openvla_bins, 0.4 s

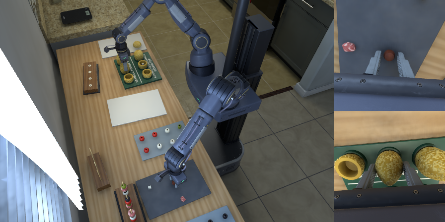R -264 -281 1673, 0 63 78, -36 -73 59, 55. L 35 322 1232, 0 63 78, -53 -66 53, 33. Base. Camera 1191, 0 -63 -78

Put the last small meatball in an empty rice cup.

128 128 128 128 128 128 152 128 129 128 128 128 128 43 128 128 128
